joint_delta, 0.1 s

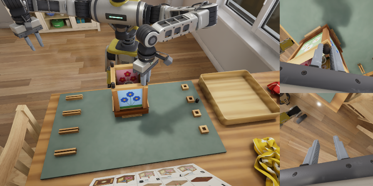R joints 111 71 -86 111 -75 110 -24, 369 -330 283, 0 0 -100, 91 -41 1, 34. L joints 120 48 -111 99 -70 89 113, 450 232 240, 1 -1 -100, 91 -40 1, 17. Torso joints 411. Base. Camera 942 319 732, -64 -15 -75, -22 98 0

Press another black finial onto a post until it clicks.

L500500500500500500500517 B500500500
